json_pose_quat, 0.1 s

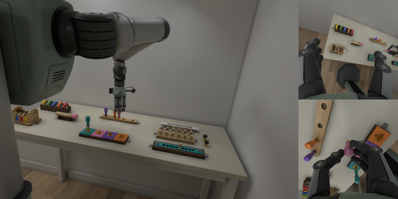R 535 -189 136, 2 0 -100, -91 -42 -2, 19, tips 0 -17 144, 23 12 146, 0 19 147, -23 13 146. L 432 383 439, 61 -18 -77, 2 -97 25, 126, tips 0 76 145, 23 -74 147, 0 -74 147, -23 -74 147. Base. Camera -411 -427 520, 95 6 -30, 9 -99 9
{"right": {"position": [0.535, -0.189, 0.136], "rotation": [0.004, -0.841, 0.540, -0.008], "gripper": 0.019, "thumb": [0.000, -0.017, 0.144], "index": [0.023, 0.012, 0.146], "middle": [0.000, 0.019, 0.147], "ring": [-0.023, 0.013, 0.146]}, "left": {"position": [0.432, 0.383, 0.439], "rotation": [0.114, 0.939, 0.050, 0.321], "gripper": 0.126, "thumb": [0.000, 0.076, 0.145], "index": [0.023, -0.074, 0.147], "middle": [0.000, -0.074, 0.147], "ring": [-0.023, -0.074, 0.147]}, "base": [0.000, 0.000, 0.000]}

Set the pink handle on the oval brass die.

{"right": {"position": [0.502, -0.168, 0.136], "rotation": [0.003, -0.882, 0.472, -0.005], "gripper": 0.004, "thumb": [0.000, -0.013, 0.142], "middle": [0.000, 0.011, 0.145]}, "left": {"rotation": [0.114, 0.939, 0.050, 0.322]}}
